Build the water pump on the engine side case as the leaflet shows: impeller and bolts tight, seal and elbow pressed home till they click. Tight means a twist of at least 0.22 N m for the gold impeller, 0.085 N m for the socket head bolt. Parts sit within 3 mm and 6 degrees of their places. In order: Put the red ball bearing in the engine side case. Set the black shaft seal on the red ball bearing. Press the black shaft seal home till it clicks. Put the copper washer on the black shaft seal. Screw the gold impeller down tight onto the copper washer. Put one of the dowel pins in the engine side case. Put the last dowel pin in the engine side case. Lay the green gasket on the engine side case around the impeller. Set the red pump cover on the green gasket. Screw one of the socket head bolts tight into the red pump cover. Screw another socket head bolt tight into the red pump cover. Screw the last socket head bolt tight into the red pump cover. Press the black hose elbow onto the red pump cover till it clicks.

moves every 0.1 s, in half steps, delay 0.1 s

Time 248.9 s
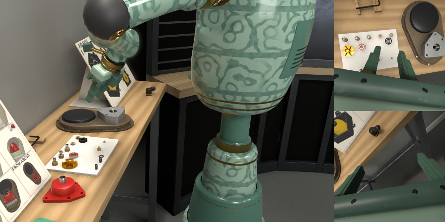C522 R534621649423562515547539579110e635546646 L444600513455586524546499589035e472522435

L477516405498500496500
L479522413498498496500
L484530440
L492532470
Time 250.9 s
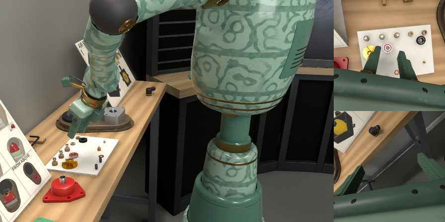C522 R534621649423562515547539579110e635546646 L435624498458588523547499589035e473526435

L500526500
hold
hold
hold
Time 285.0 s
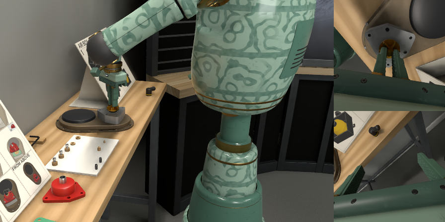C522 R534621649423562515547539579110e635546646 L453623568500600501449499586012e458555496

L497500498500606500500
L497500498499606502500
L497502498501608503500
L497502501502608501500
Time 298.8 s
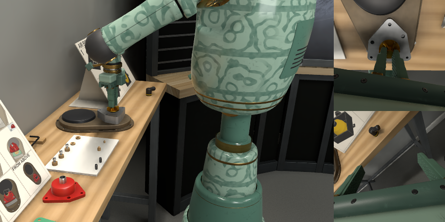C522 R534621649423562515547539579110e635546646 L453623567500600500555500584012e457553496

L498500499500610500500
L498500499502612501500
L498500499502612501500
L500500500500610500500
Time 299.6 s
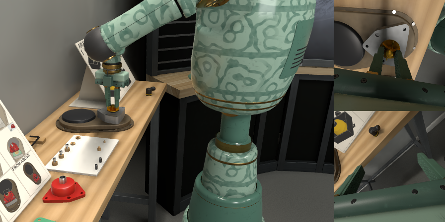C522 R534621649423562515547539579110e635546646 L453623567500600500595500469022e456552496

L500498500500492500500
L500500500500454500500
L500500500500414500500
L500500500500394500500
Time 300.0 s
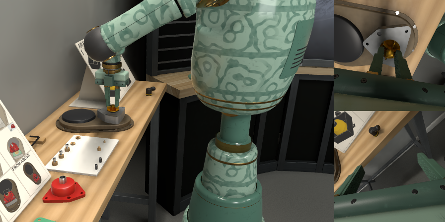C522 R534621649423562515547539579110e635546646 L453623567500600501600500500022e456552496

L500500500500390500500
L500500500500390500500
L501500498500390500500
L501498498499388502500e505510499
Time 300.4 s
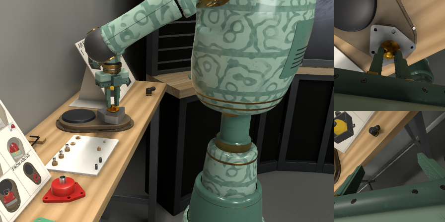C522 R534621649423562515547539579110e635546646 L453623568500600501570499572022e457553496

L500498500499388502500
L502500501500390500500
L500500500500390500500
L501500498500390500500
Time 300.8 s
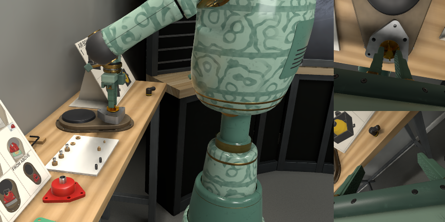C522 R534621649423562515547539579110e635546647 L453623568499600500496500600022e458555496

L500500500500390500500
L500500500500390500500
L500498500500388500500
L501498498500388500500
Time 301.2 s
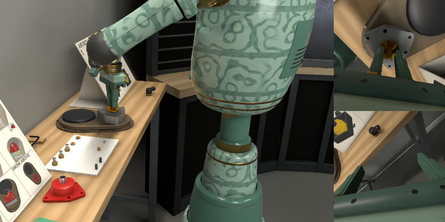C522 R534621649423562515547539579110e635546647 L453623568499600500425499566022e458555496

L501500498500388500500
L500500500500390500500
L500500500500390500500
L500500500500390500500
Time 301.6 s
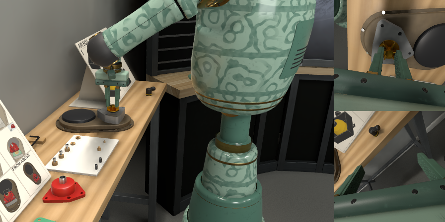C522 R534621649423562515547539579110e635546647 L453623568499600500400499492022e458556496

L501500498500390500500
L500498500500388500500
L500498500500390500500
L500500500500388500500
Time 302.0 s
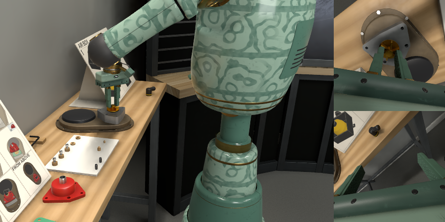C522 R534621649423562515547539579110e635546647 L453623568499600500437500423022e459556496

L501500498500390500500
L500498500500390500500
L500498500502396501500
L500500500502434501500
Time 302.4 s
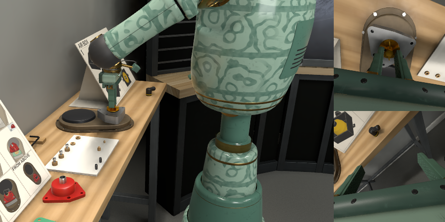C522 R534621649423562515547539579110e635546647 L453623568499600500510500401022e459557496

hold
hold
L503500499500500500477
hold
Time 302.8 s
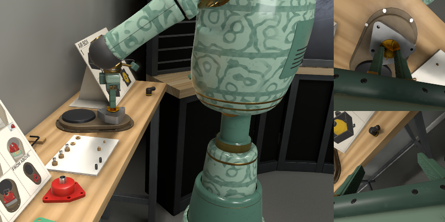C522 R534621649423562515547539579110e635546647 L453623567499600501521501402014e460557496

hold
hold
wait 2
L500500500500546500500
L500500500500590500500
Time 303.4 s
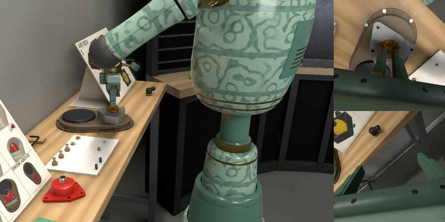C522 R534621649423562515547539579110e635546647 L453623567499600501519501402013e459557496

L500500500500610500500
L500500500498610499500
L500500500498610499500
L500500500500612500500
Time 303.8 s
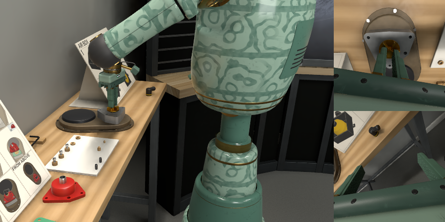C522 R534621649423562515547539579110e635546647 L453623568500600500444500417013e459556496

L500500500500612500500
L500500500500612500500
L498500499500610500500
L498500499500612500500
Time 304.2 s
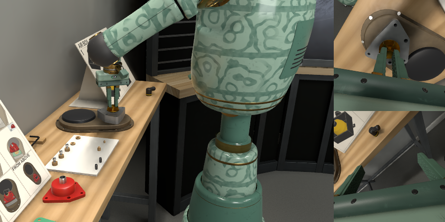C522 R534621649423562515547539579110e635546647 L453623568500600500401500483013e458555496

L498500499500612500500
L498500499500612500500
L498500499500612500500
L498500499500610500500
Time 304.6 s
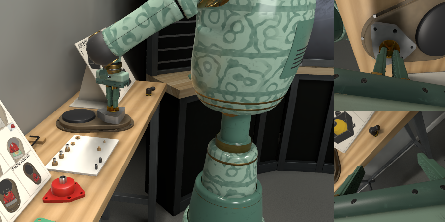C522 R534621649423562515547539579110e635546646 L453624568500600500420500560012e458555496

L498500499500610500500
L498500499502610501500
L498500499502610501500
L498500499500612500500
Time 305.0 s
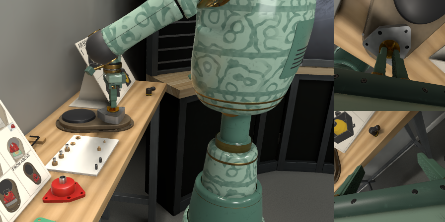C522 R534621649423562515547539579110e635546646 L453624568500600501487499599012e457554496

L498500499500612500500
L498500499500612500500
L498500499502612501500
L498500499502610501500
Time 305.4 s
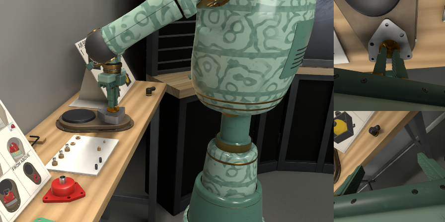C522 R534621649423562515547539579110e635546647 L453624567500600500563500578012e457553496

L498500499500610500500
L498500499500612500500
L500500500500612500500
L500498500500604500510
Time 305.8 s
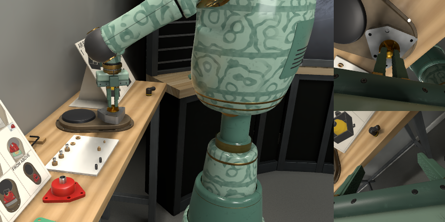C522 R534621649423562515547539579110e635546647 L453624567500600500600500508012e456553496

L500498500500566500500
hold
L500500500500504500500
L500500500500492500500
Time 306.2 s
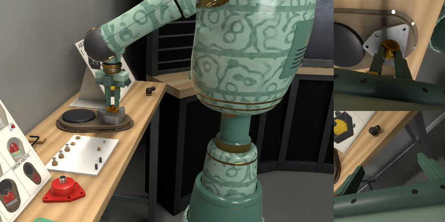C522 R534621649423562515547539579110e635546647 L453623567500600500595500469022e456552497

L500500500500454500500
L500500500500414500500
L500500500500394500500
L501500498500390500500
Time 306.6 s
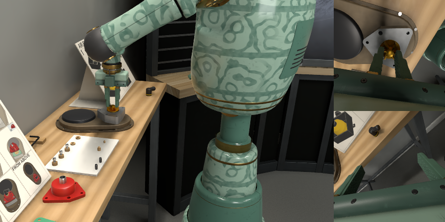C522 R534621649423562515547539579110e635546647 L453624568500600500599500510022e456553497

L501498498499390502500
L500498500499388502500
L502500501500390500500
L500500500500388500500
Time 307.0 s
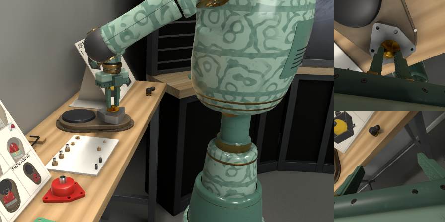C522 R534621649423562515547539579110e635546647 L453623568499600500562500579022e457553496

L500500500500390500500e506510497
L500500500500390500500
L501500498500388500500
L500498500500388500500
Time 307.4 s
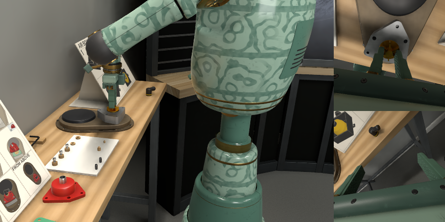C522 R534621649423562515547539579110e635546647 L453624568500600501486499599022e458555496

L500498500500390500500
L500500500500390500500
L501500498500390500500
L501500498500388500500
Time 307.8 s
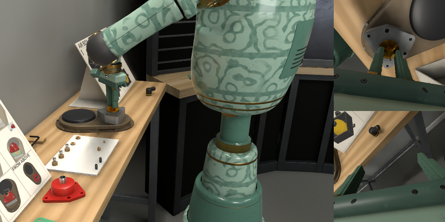C522 R534621649423562515547539579110e635546647 L453624568500600501419499559022e458555496

L501500498500388500500
L500500500500390500500
L500498500500390500500
L500498500500390500500
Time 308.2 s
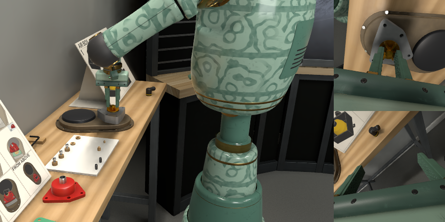C522 R534621649423562515547539579110e635546647 L453624567499600501402499482022e459556496

L500498500500390500500
L500500500500390500500
L500500500501388498500
L503500499501388498500
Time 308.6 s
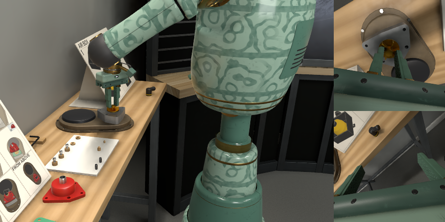C522 R534621649423562515547539579110e635546647 L453624568499600500445500417022e459557496

L501500498500390500500
L500500500500396500500
L500498500500434500500
hold
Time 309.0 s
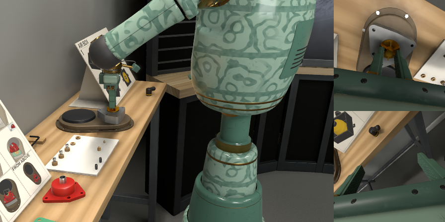C522 R534621649423562515547539579110e635546647 L453624568500600501517501401022e460558496

hold
L500500500500500500477
hold
hold
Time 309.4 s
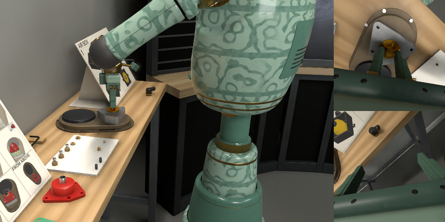C522 R534621649423562515547539579110e635546647 L453624567500600500522500402013e460558496

hold
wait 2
L500500500500548500500
L500500500500594500500
L500500500500614500500
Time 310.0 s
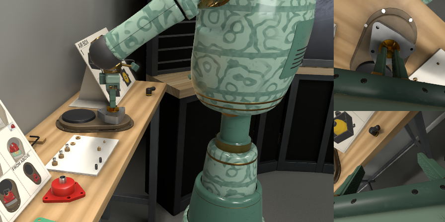C522 R534621649423562515547539579110e635546647 L453624568500600500499500400013e459557496

L501500498500614500500
L501500498500612500500
L501500498500614500500
L501500498500614500500
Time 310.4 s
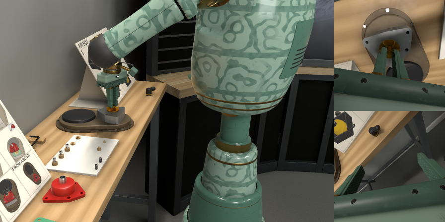C522 R534621649423562515547539579110e635546647 L453624568499600501426500432013e459556496

L501500498500614500500
L499500497500614500500
L499500497499614502500
L499500497499614502500
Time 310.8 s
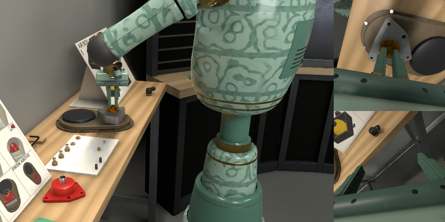C522 R534621649423562515547539579110e635546647 L453624568500600501400500509013e458555496

L499500497499614502500
L498500499500614500500
L498500499500614500500
L498500499499614502500
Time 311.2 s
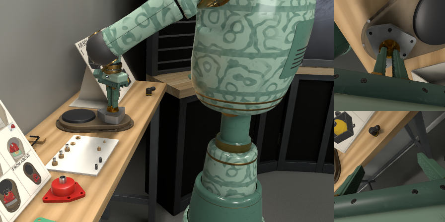C522 R534621649423562515547539579110e635546647 L453624568500600501439499579012e458555496

L498500499499610502500
L498500499500590500500
L498500499500566500500
L498500499500554500500
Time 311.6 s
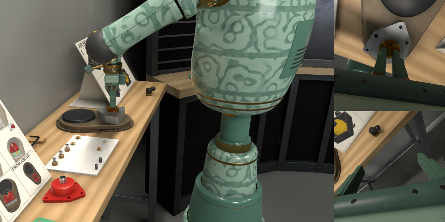C522 R534621649423562515547539579110e635546647 L453624568500600500506500600012e457554496

L498500499502554501500
L498500499502552501500
L497500501500552500500
L497500501500552500500
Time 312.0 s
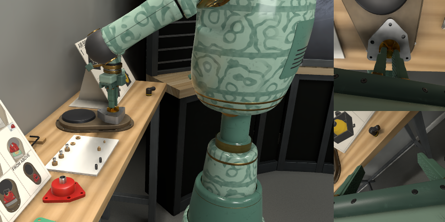C522 R534621649423562515547539579110e635546647 L453624567500600501543500590012e457554496

L497500501500554500500
L497500501502552501500
L497500501502552501500
L497500501500552500500
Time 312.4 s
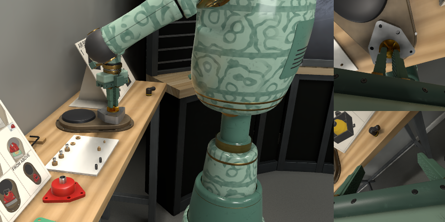C522 R534621649423562515547539579110e635546647 L453624567500600501574500568012e457553496

L497500501500552500500
L497500501500552500500
L497500501502554501500
L499500502502554501500
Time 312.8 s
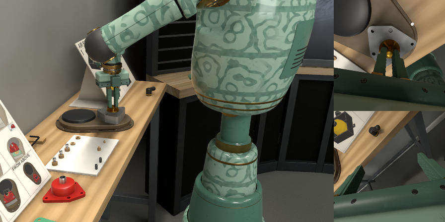C522 R534621649423562515547539579110e635546647 L453624567500600500593500536013e456553496

L499500502501552503500
L500500500500500500500
hold
hold
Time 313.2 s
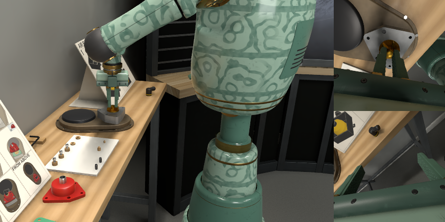C522 R534621649423562515547539579110e635546647 L453624567500600501598500521013e456553496

hold
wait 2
L500500500500506500500
L500500500500512500500
L500500500500512500500
